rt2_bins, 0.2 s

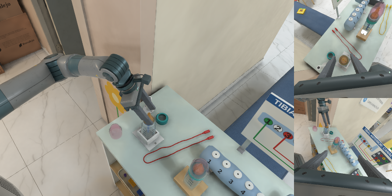R 401 -476 355, 69 43 -59, 68 -67 30, 128. L 614 -23 176, 27 -38 -88, -82 -57 0, 60. Base. Camera 254 -329 878, 46 42 -79, 69 -72 2

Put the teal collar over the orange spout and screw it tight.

0 128 128 128 128 128 128 0 141 130 147 131 137 142 111 128 128 128
